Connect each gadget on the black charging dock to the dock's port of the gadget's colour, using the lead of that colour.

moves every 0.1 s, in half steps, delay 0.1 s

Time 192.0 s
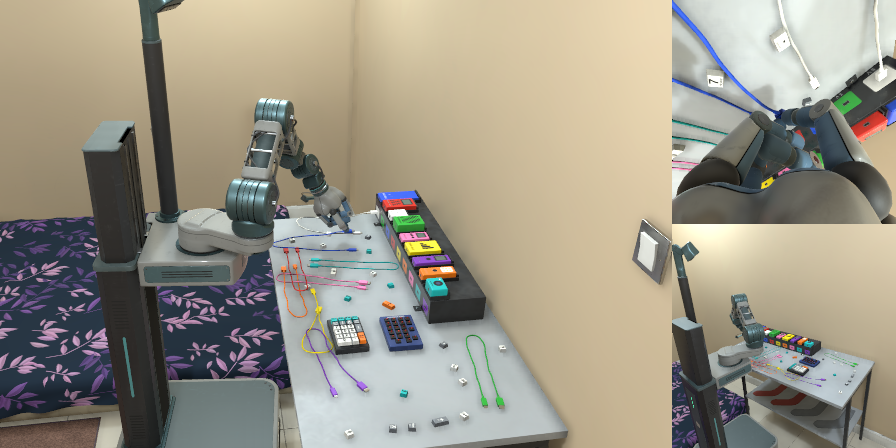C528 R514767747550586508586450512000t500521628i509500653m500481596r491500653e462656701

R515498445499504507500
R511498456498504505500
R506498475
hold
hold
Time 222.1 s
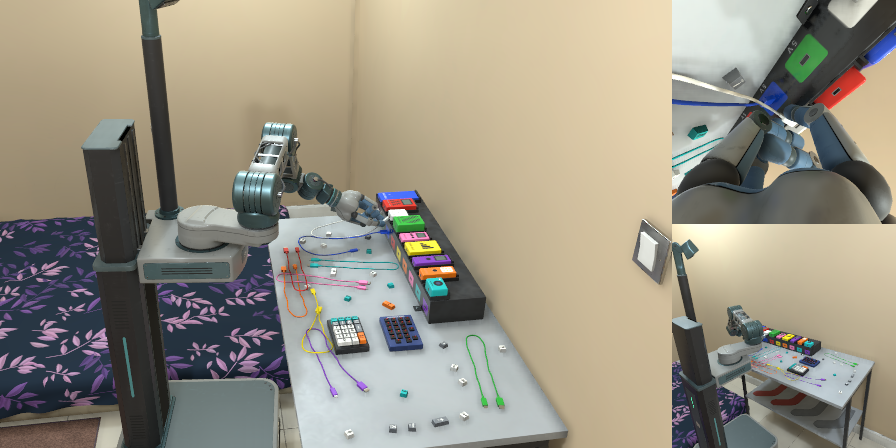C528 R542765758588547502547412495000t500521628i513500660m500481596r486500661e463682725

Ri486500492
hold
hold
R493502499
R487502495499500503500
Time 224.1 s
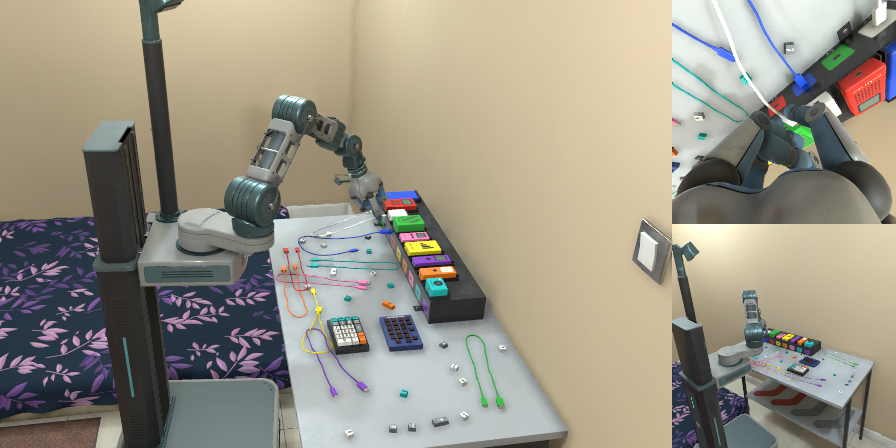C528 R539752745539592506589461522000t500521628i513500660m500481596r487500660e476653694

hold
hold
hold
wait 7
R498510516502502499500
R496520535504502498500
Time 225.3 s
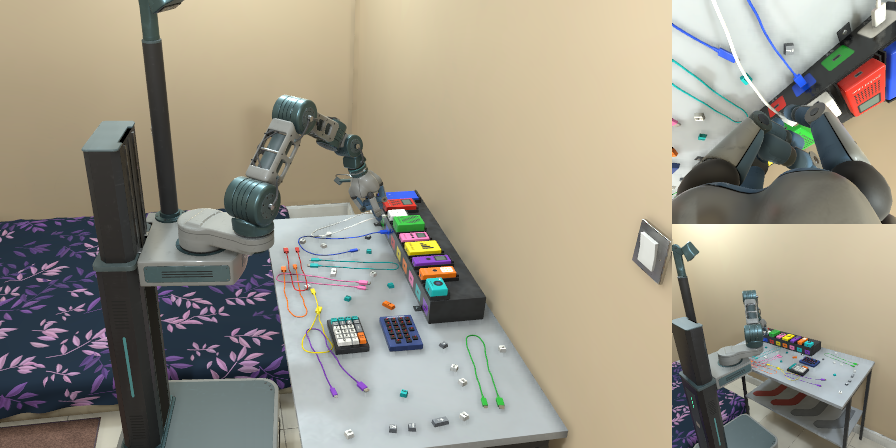C528 R539752745539592507589461521000t500521628i513500660m500481596r487500660e476653695

R495526546504502498500
R496524546504502498500
R506518532
R514508520502500499500
R510502508
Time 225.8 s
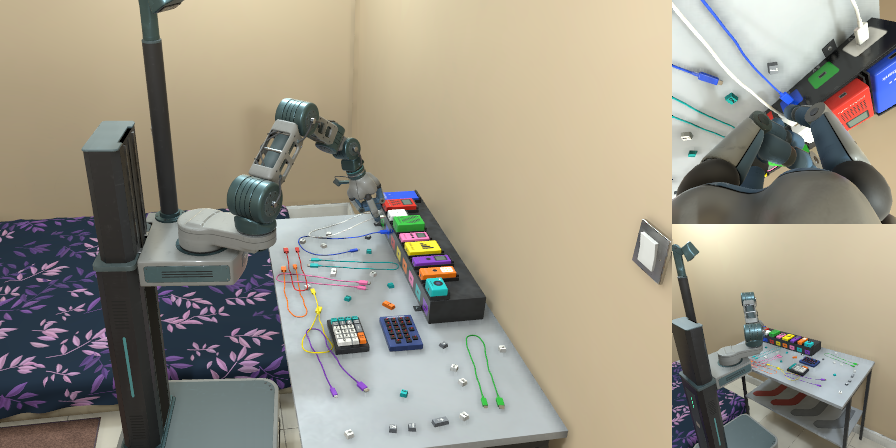C528 R539758755540591508589459519000t500521628i513500660m500481596r487500660e478658703

R503500501
hold
hold
R504500500502500504500
R509500500501500506500
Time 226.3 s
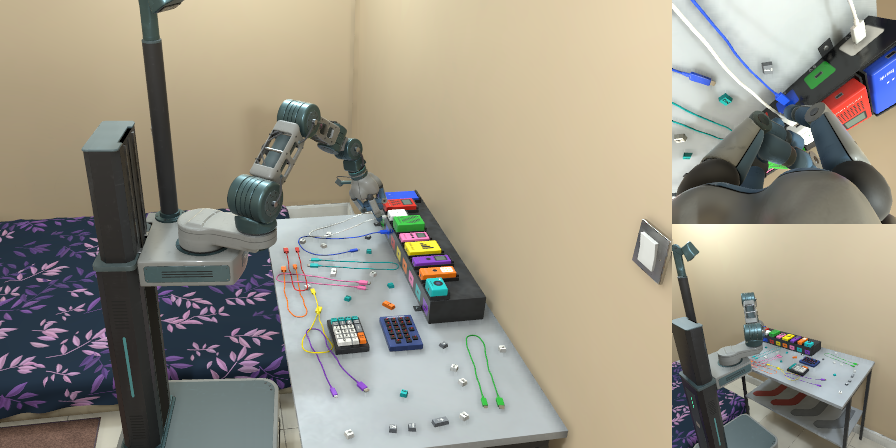C528 R540758756540591509589459519000t500521628i513500660m500481596r487500660e479658703

R511500500
R508500503
R508500503
R507500501
hold
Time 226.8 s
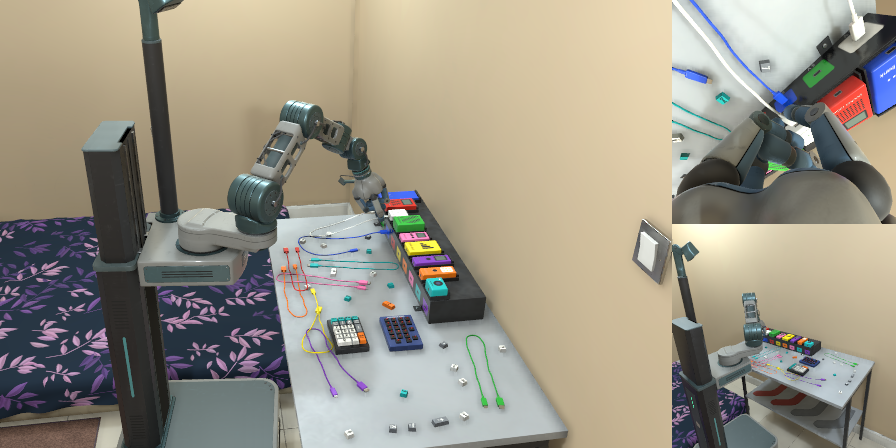C528 R542758756537592509591462519000t500521628i513500660m500481596r487500660e481659703

hold
R504500500500500496500
R504502498502500490500
hold
R504500498501500497500
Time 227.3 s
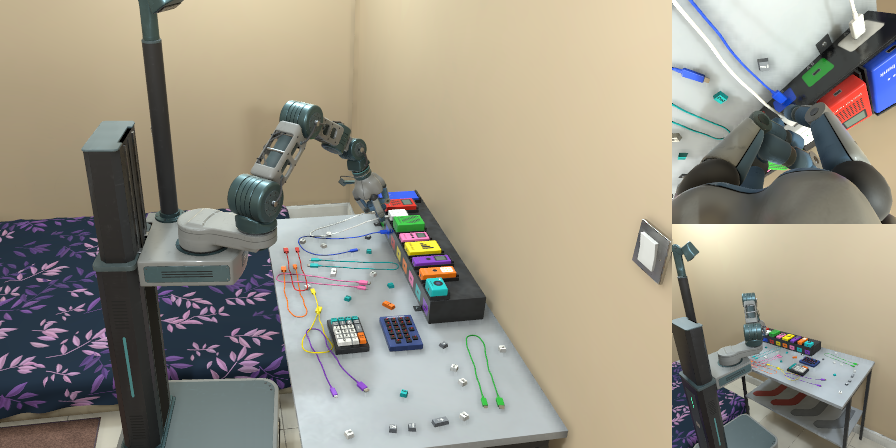C528 R542758756540591509589459519000t500521628i513500660m500481596r487500660e480659703

R507496501498500510500
R510494502496500520500
R509494500498500516500
R506498499500500504500
R504500500502500490500
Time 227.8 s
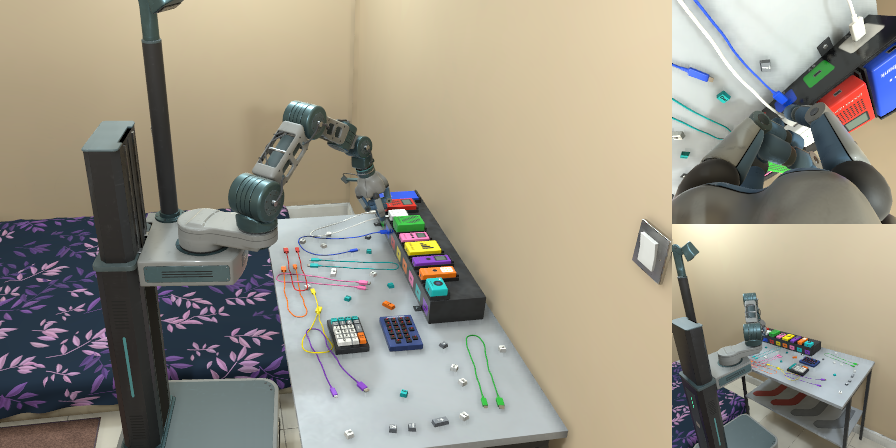C528 R543758756531595508593468520000t500521628i513500660m500481596r487500660e483659703

R504504500503500483500
R504504500502502486500
hold
hold
hold
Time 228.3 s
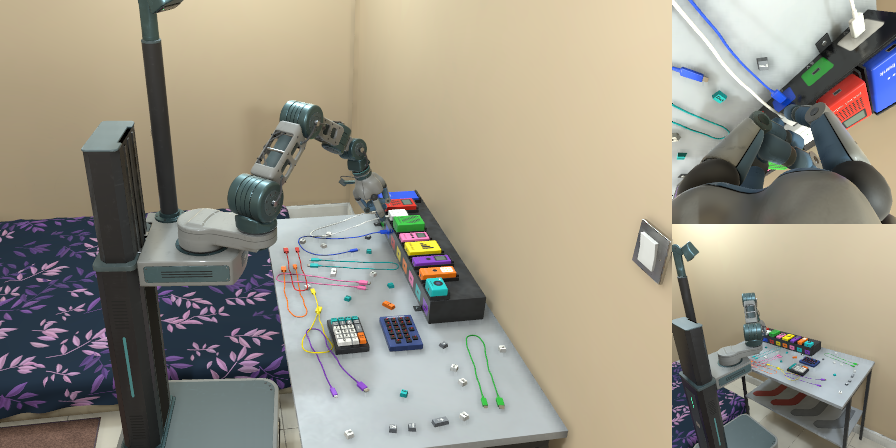C528 R543758756539592509590460519000t500521628i513500660m500481596r487500660e480659704

R508498499500500504500
R511496500500500509500
R511496500499500507500
R509498500
R507502501502500495500
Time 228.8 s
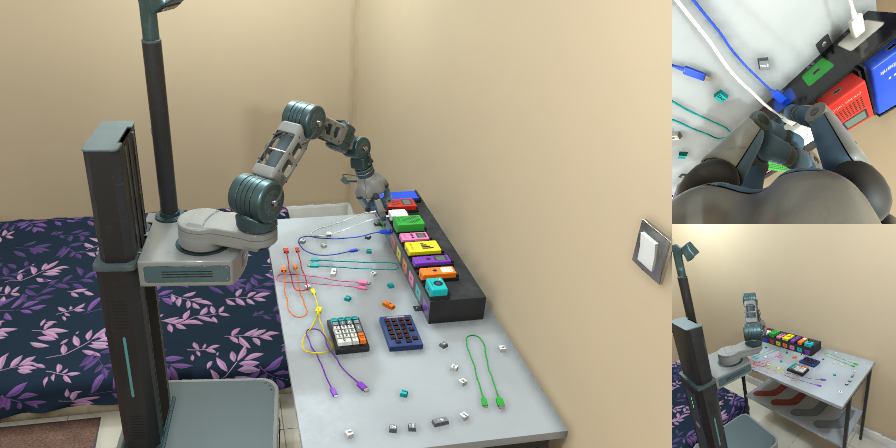C528 R543758756535594508591465520000t500521628i513500660m500481596r487500660e482659704

R507502501502500490500
hold
R508500499
R509500500502502499500
R511500500501502502500
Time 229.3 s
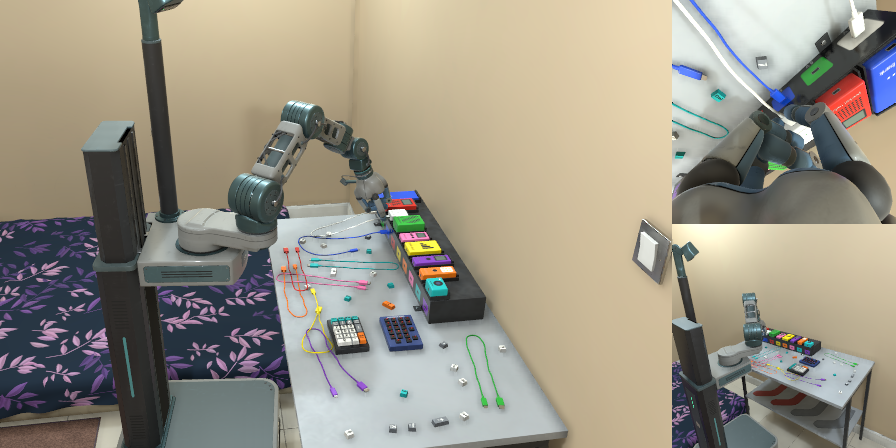C528 R543758756538592509590461520000t500521628i513500660m500481596r487500660e481659704

hold
hold
R511498500
hold
R511500500
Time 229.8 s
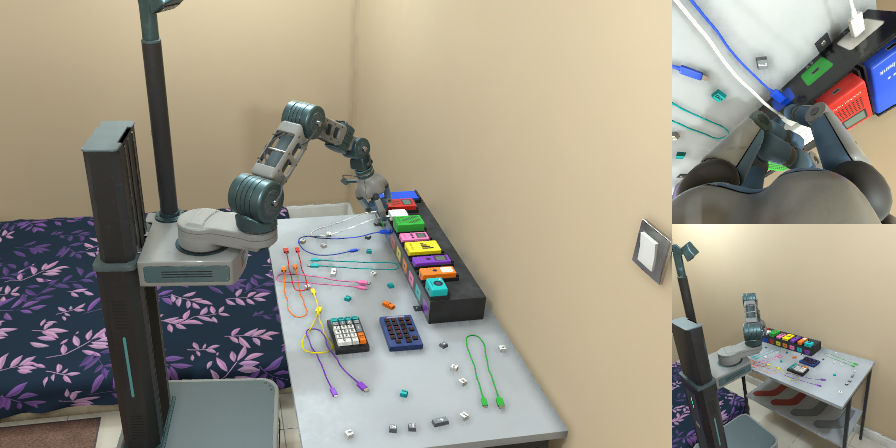C528 R544758756536593509591463520000t500521628i514500660m500481596r487500660e482660704

hold
hold
R506500499
R502500499
hold
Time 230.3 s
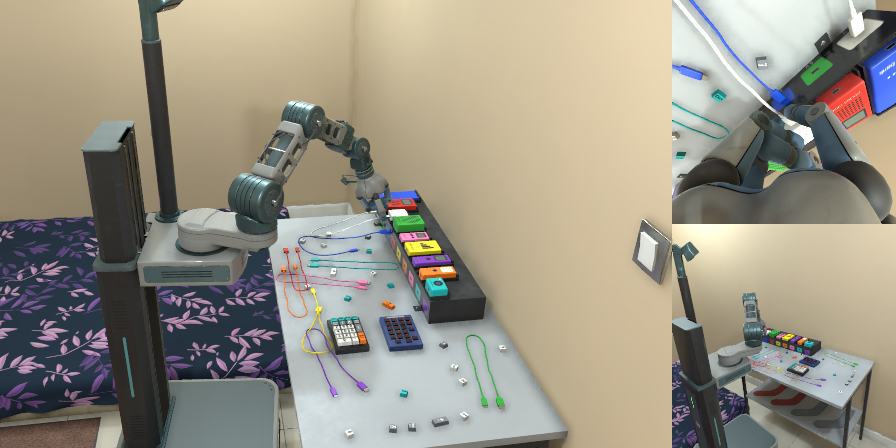C528 R543758756537593509591462519000t500521628i514500660m500481596r487500660e482659704

R504500498
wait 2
Ri508500500r492500500
hold
Ri509500500r491500500
hold
Ri501500499r499500499
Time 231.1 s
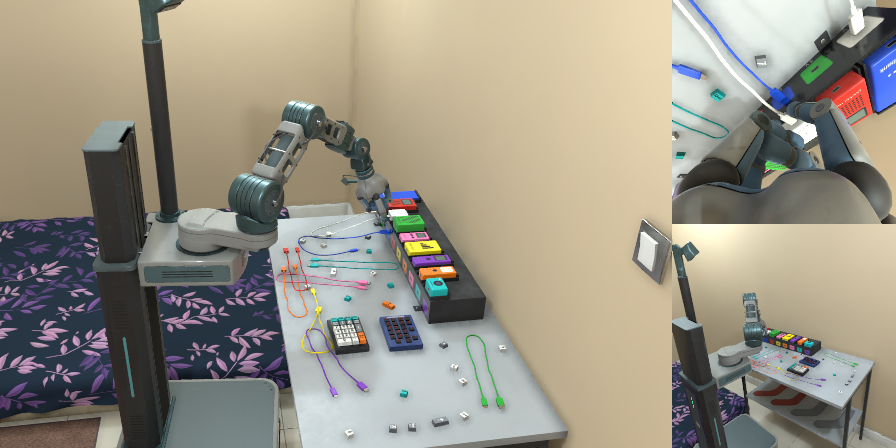C528 R544758756537592509591462519000t500521628i521500660m500481596r480500660e482659703

Ri498500498
Rr501500498
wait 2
R491504500501502488500
R482506499503504477500e464500499
R479508498505504476500
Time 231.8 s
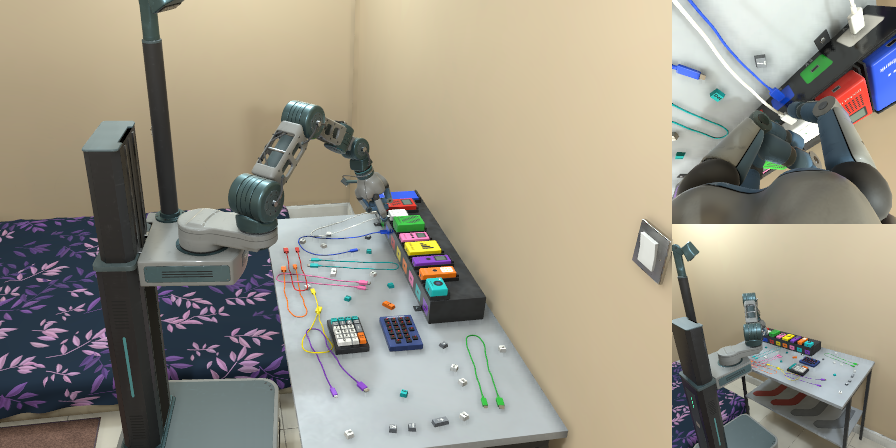C528 R543759756542590509588457518000t500521628i520500658m500481596r480500658e478659704

R486508498503502481500
hold
hold
R500500500
hold
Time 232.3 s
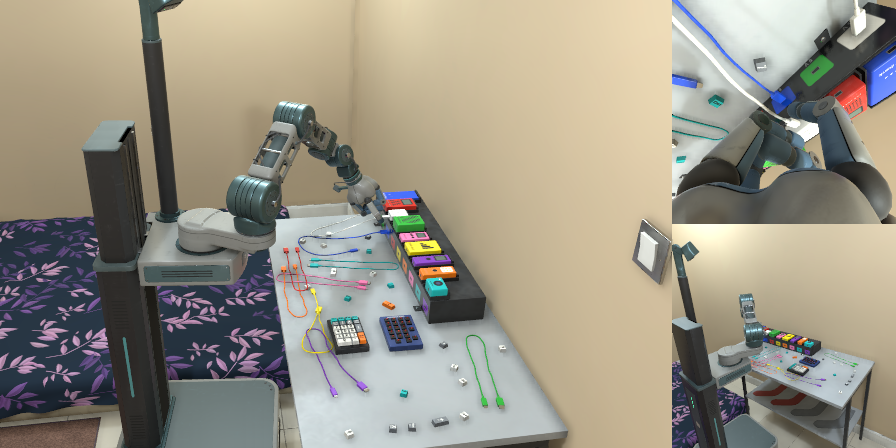C528 R541760756552585510583447516000t500521628i520500658m500481596r480500658e475660704

Ri491500500r508500500
hold
Ri491500500r509500500
Ri495500499
hold
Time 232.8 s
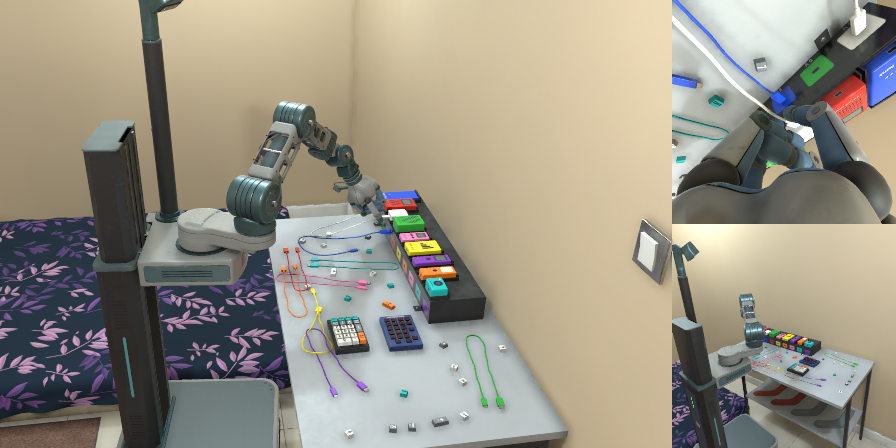C528 R541760756552585510584447516000t500521628i511500658m500481596r488500658e475660704

Ri498500499r502500499
Ri497500499r504500499
Ri496500498r505500498
Ri494500498r506500498
Ri493500497r507500498
Ri492500496r507500497
Ri492500495
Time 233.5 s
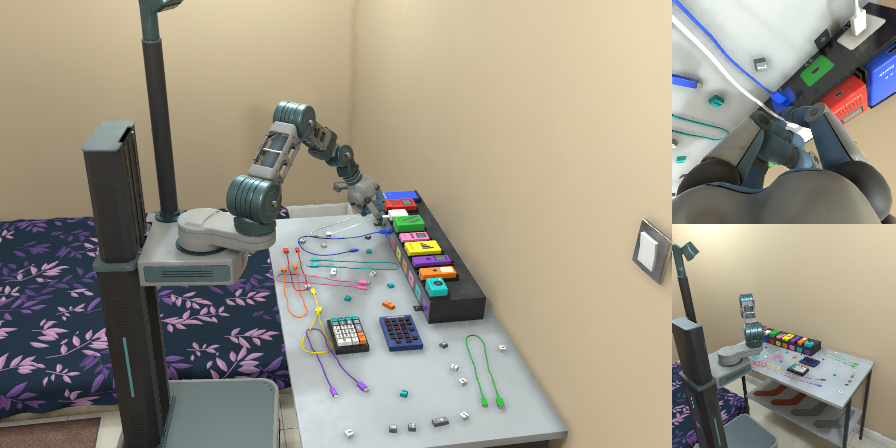C528 R541760756552585510584447516000t500521628i511500658m500481596r491500658e475660704

hold
hold
R503498501502502499500
R506498504502504499500
R508498503
